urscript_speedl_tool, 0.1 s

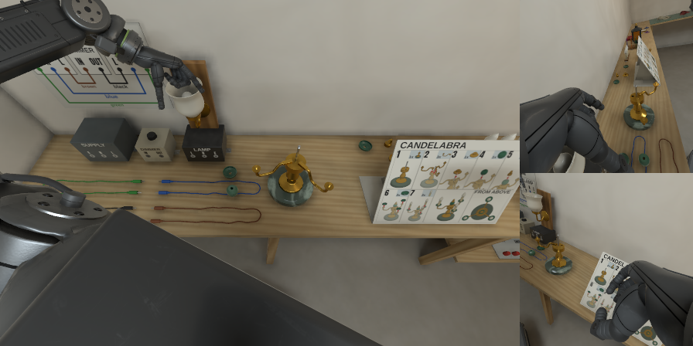R 504 339 101, -42 91 -3, -8 0 100, 13, tips 14 21 91, 14 58 92, 6 36 62, -8 34 56, -18 32 51. L -180 340 428, 24 90 -35, -82 0 -57, 61, tips 13 11 103, 13 -89 104, 5 -37 63, -8 -34 55, -18 -33 50. Base. Head 26 57. Camera 1542, 0 84 54, 100 0 0

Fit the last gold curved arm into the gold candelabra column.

speedl(in_tool([0.000, 0.000, 0.000, 0.00, 0.00, 0.00]), a=5) # right
rq_move(214) # right
set_thumb([0.000, 0.000, 0.000]) # right
set_index([0.000, 0.000, 0.000]) # right
set_middle([0.000, 0.000, 0.000]) # right
set_ring([0.000, 0.000, 0.000]) # right
set_little([0.000, 0.000, 0.000]) # right
speedl(in_tool([0.000, 0.000, 0.000, 0.00, 0.00, 0.00]), a=5) # left
rq_move(63) # left
set_thumb([0.000, 0.000, 0.000]) # left
set_index([0.000, 0.000, 0.000]) # left
set_middle([0.000, 0.000, 0.000]) # left
set_ring([0.000, 0.000, 0.000]) # left
set_little([0.000, 0.000, 0.000]) # left
set_base([0.088, -0.173, 0.00])
set_head([0.00, 0.00])
